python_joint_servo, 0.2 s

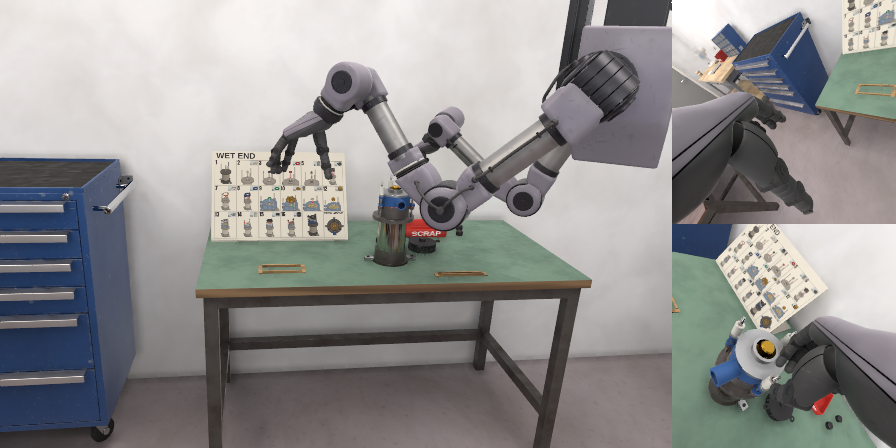R joints 18 2 111 -13 -94 20, 528 -324 292, 0 0 -100, 90 -43 0, 23, tips 15 28 124, 22 66 125, 5 65 125, -11 40 66, -27 37 59. L joints 39 3 105 3 -107 1, 590 285 412, 0 0 -100, -100 0 0, 96, tips 15 12 123, 26 -105 124, 5 -106 125, -16 -106 122, -40 -102 103. Torso joints 518. Base. Camera 32 1279 653, 41 -86 -30, -90 -44 4
right.servo_j([0.317, 0.035, 1.932, -0.228, -1.646, 0.352])
right.gripper.move(0.023)
right.move_thumb(0.015, 0.028, 0.124)
right.move_index(0.022, 0.066, 0.125)
right.move_middle(0.005, 0.065, 0.125)
right.move_ring(-0.011, 0.040, 0.066)
right.move_little(-0.027, 0.037, 0.059)
left.servo_j([0.683, 0.050, 1.838, 0.053, -1.876, 0.014])
left.gripper.move(0.096)
left.move_thumb(0.015, 0.012, 0.123)
left.move_index(0.026, -0.105, 0.124)
left.move_middle(0.005, -0.106, 0.125)
left.move_ring(-0.016, -0.106, 0.122)
left.move_little(-0.040, -0.102, 0.103)
torso.move(0.518)
base.move(0.000, 0.000, 0.000)

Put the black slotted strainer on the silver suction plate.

right.servo_j([0.356, 0.036, 1.951, -0.228, -1.705, 0.337])
right.move_index(0.023, 0.066, 0.125)
right.move_little(-0.027, 0.037, 0.060)
